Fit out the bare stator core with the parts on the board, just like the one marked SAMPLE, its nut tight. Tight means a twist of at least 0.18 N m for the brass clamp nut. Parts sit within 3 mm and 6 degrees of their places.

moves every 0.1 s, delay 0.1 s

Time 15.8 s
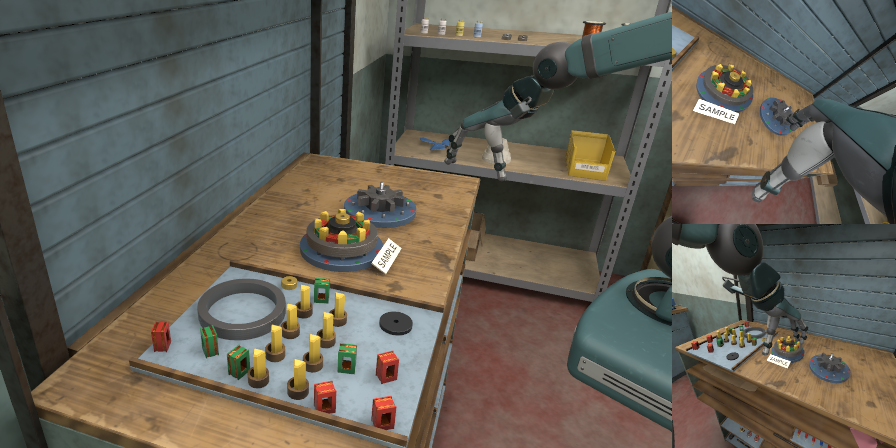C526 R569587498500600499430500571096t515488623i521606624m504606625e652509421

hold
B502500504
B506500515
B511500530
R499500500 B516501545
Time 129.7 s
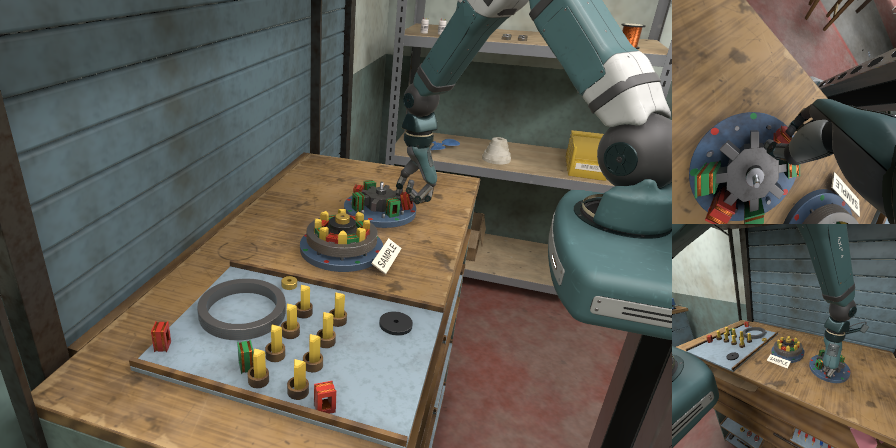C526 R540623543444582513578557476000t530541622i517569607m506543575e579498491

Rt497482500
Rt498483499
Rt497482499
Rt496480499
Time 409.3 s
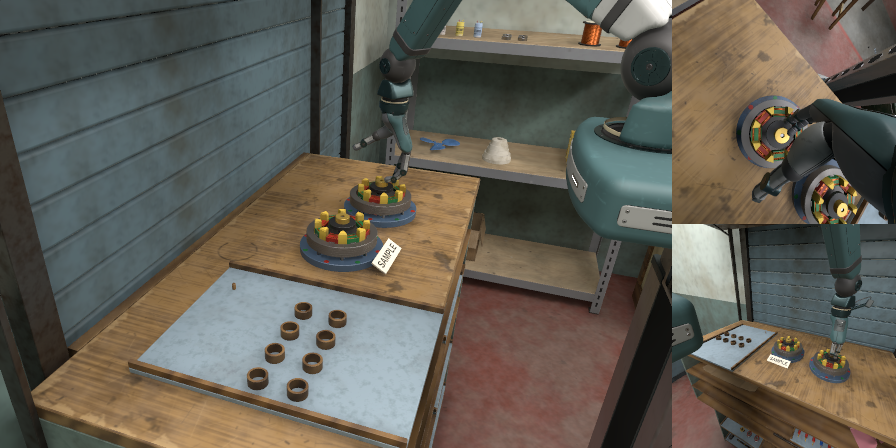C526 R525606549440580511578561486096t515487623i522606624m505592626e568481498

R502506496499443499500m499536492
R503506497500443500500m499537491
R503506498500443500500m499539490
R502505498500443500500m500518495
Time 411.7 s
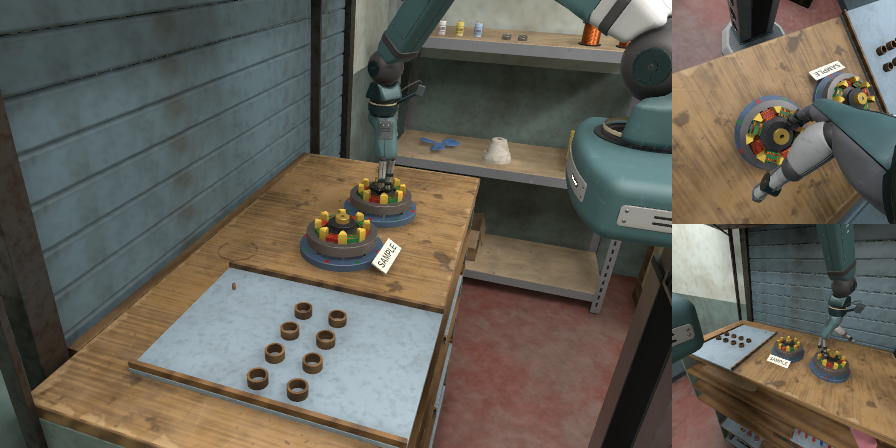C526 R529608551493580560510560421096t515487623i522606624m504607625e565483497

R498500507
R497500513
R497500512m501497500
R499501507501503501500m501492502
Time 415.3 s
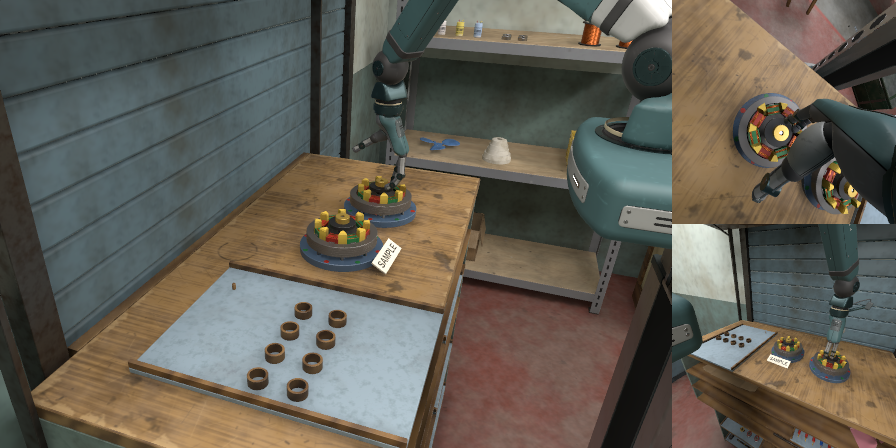C526 R524608550448582526572558461096t515487623i522606624m499604626e566484498

Rm507470499
Rm508472499
R495499509m509472499
R499499507m509473499
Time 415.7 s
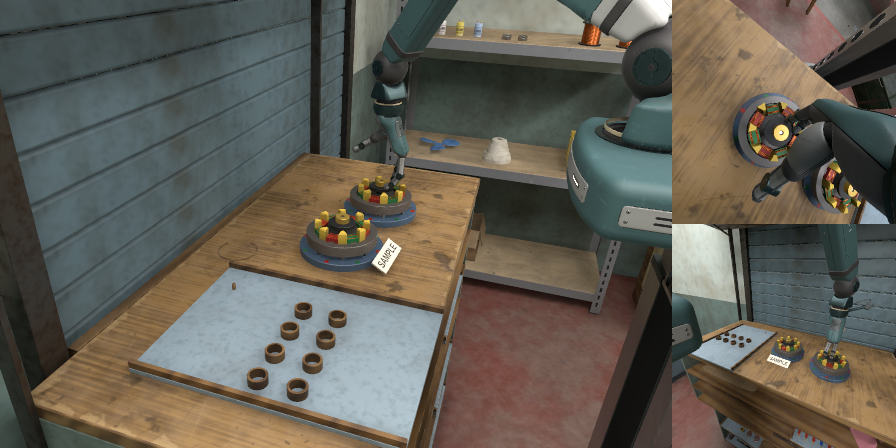C526 R524608550449582526572558461096t515487623i522606624m498603626e566484498

R502498505m510473499
R503495503m509474499
R503492501502499502500m505492500
R502485502503495502500m503497500
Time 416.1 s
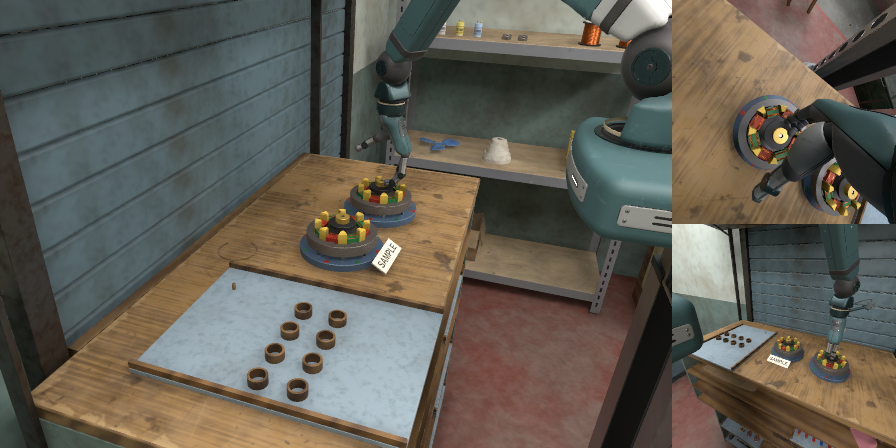C526 R525607550448581527571559462096t515487623i522606624m505591626e567482497

R501483503503487503500m501508500
R503489502506471503500m497517500
R504496502510457504500m496518499
R504500502512451503500m498512499
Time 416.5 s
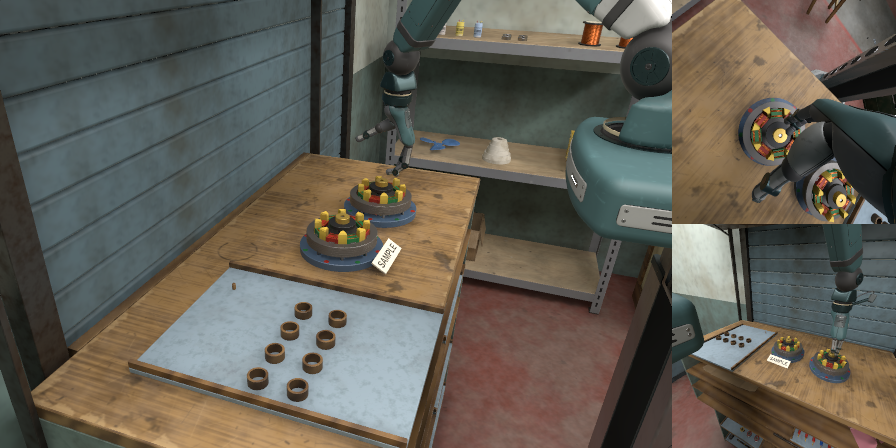C526 R526601550440578519575563482096t515487623i522606624m508594627e571476496

R502501503513451500500m498506499
R501500503514450498500
R501499502516451497500
R500499501517451496500
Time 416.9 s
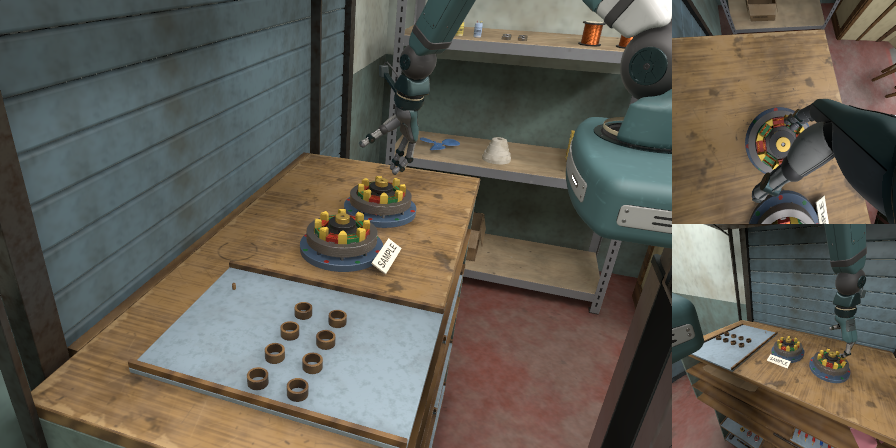C526 R527601550437576486564561547096t515487623i522606624m504606625e574474496

R499498500518452494500
R498498499519452492500
R498498498520453491500
R498499497521454489500
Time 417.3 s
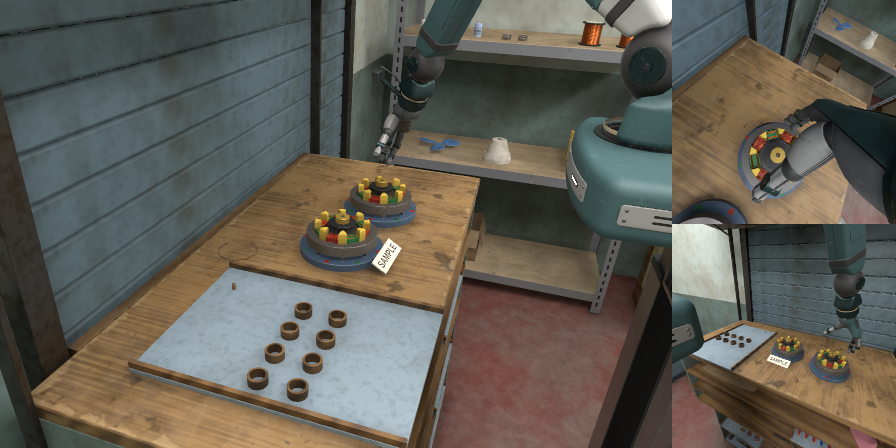C526 R527601550461587470516538591096t515487623i522606624m504606625e575473496

R497499496522455488500
R497499495523456487500
R497499494524457486500
R498500493525458485500
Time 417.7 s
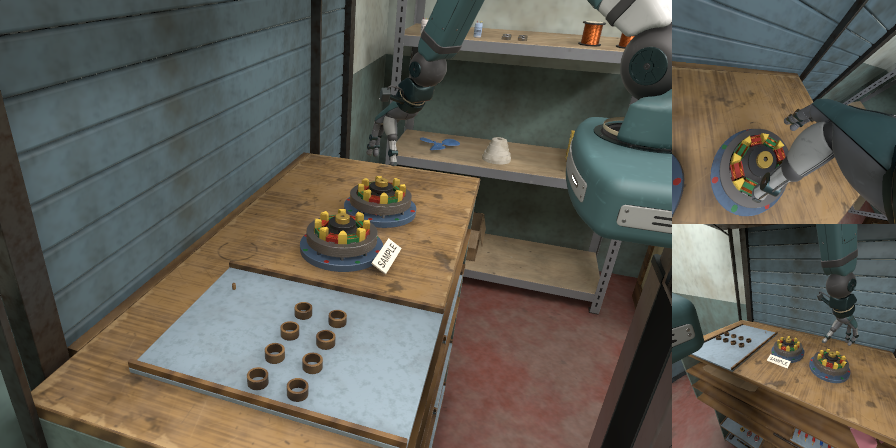C526 R528601549494599486457510590096t515487623i522606624m504606625e574472494

R499502493526459484500
R500506493527461483500
R500510493524467485500
R500515495515480490500
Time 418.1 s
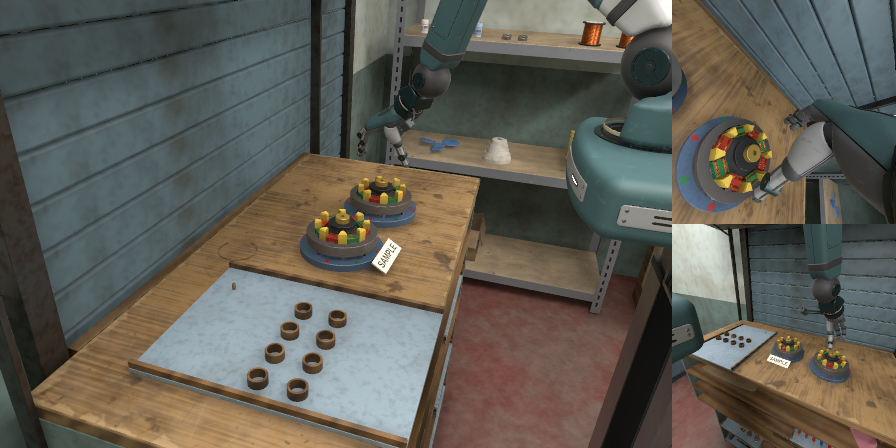C526 R528601548512597522417498556096t515487623i522606624m504606625e572472492

R500517498507491496500
R500511500
R500504500500500500500
hold
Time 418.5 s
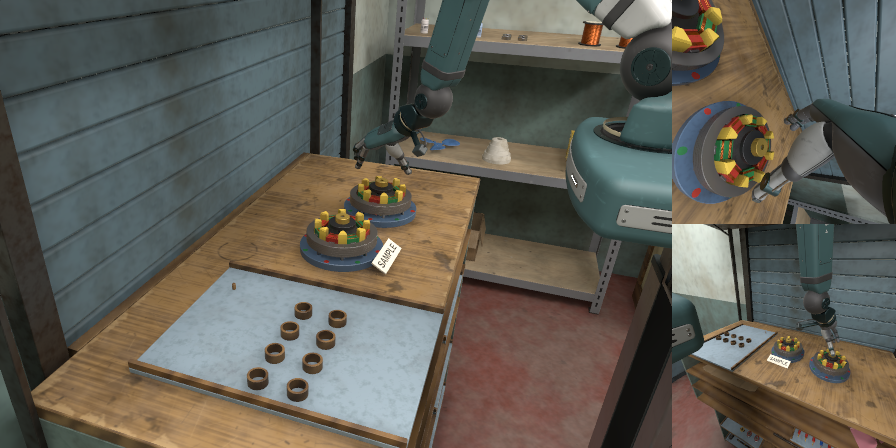C526 R528607547515589544405500532096t515487623i522606624m504606625e569476494

hold
R501497501501493493500
R502494501502484484500
R502492502503475476500
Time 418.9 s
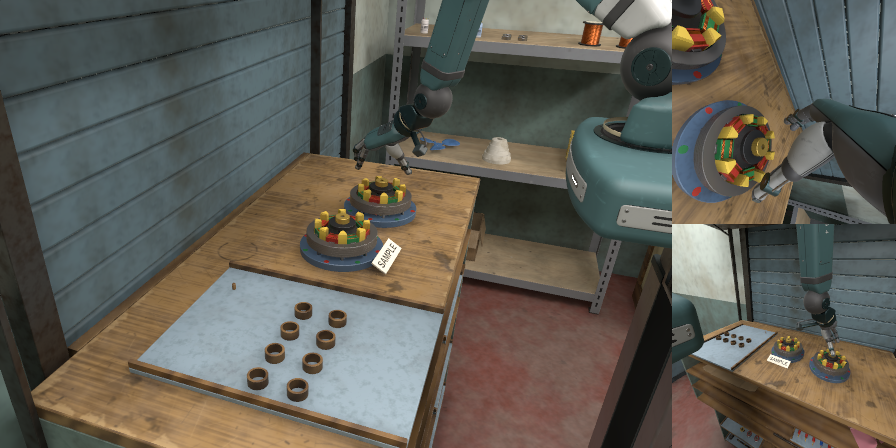C526 R529607548517588545404503529096t515487623i522606624m504606625e569476494

R503493502503467471500
R503493504502462469500
R502493504501459470500
R501494504499458473500
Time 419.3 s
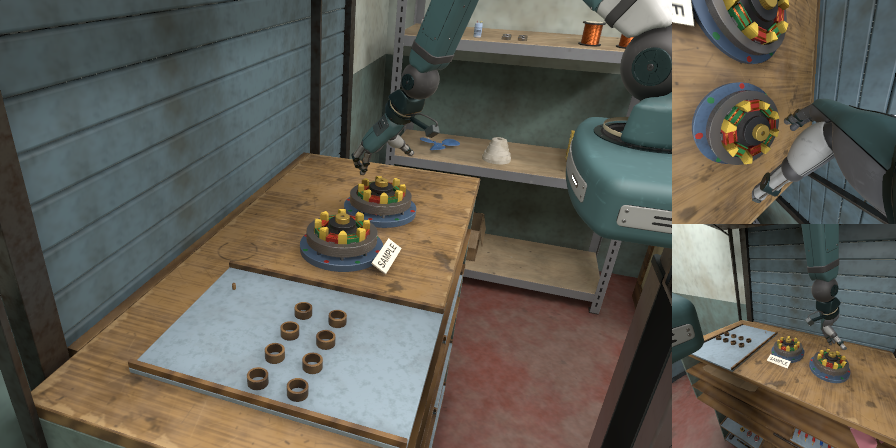C526 R530604549526576559410541486096t515487623i522606624m504606625e570473492

R501495504497457475500
R500496504496456477500
R499497504494455479500
R499498504492455482500
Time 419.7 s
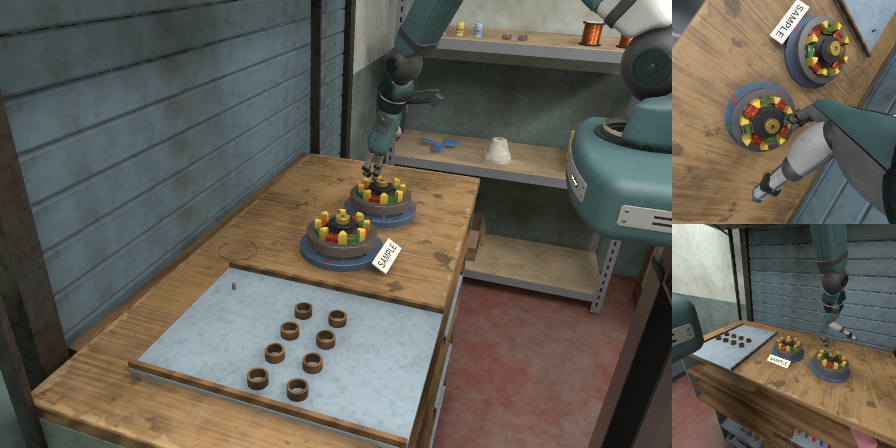C526 R530601551511570570456567440096t515487623i522606624m504606625e569474492

R499500504490457485500
R499505503492469490500
R499510502495482495500
R500514500
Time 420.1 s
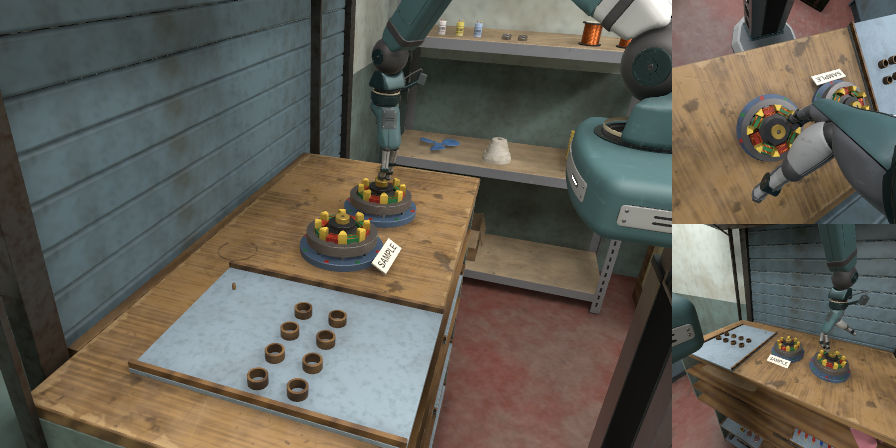C526 R528602552488578561513562423096t515487623i522606624m504606625e567479495

R500515500
R500510500500500500500
hold
hold
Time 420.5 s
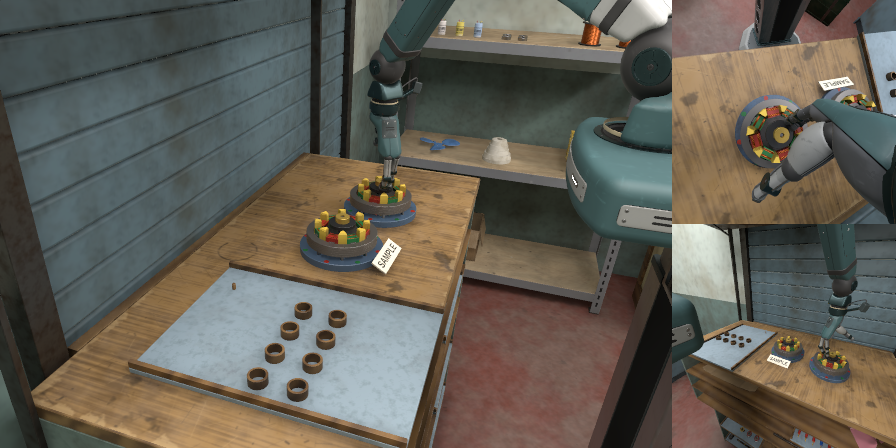C526 R528607552485580559519560423096t515487623i522606624m504606625e565483497

hold
R499499507
R497500512
R498500510
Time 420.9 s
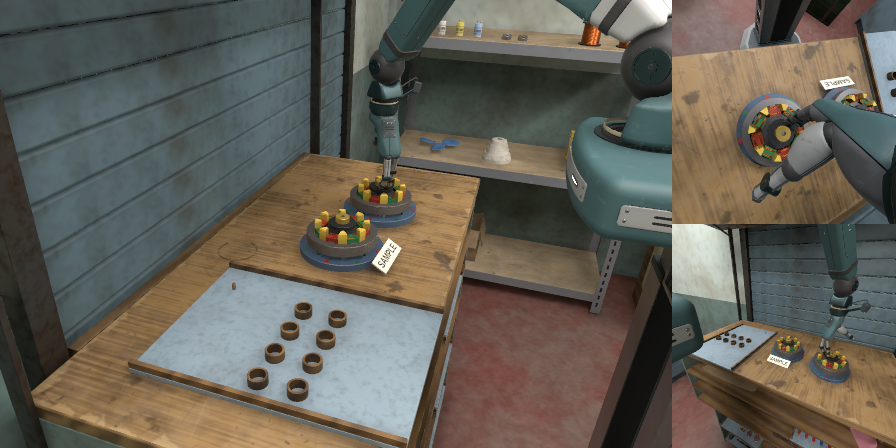C526 R528607554485580559519560423096t515487623i522606624m504606625e565483497

R500500504500504500500
R504500501501523500500i499498501
R507501501501544500500i499497501m501496501
R508501499501555500500i499497501
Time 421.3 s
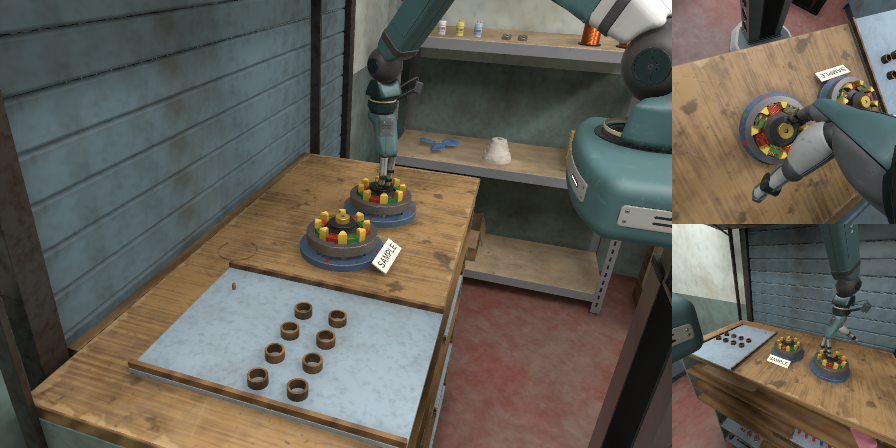C526 R529607555499580560502560420096t515487623i522607624m504609625e565485498

R508500498501557500500m500495501
R508500496501557500500m500494501
R507500495501558500500
R505500494501558500500m500493501
